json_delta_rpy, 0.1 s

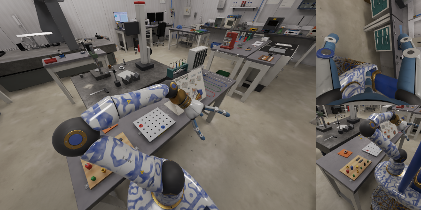R 98 -279 292, -63 -49 -60, -76 51 39, 142, tips 0 -82 147, 71 41 147, -71 41 147. Base. Camera 5 99 685, 58 -45 -68, -62 -79 0

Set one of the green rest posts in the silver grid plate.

{"base": {"forward": 3.3, "left": -6.4, "turn_left": 0.6}}
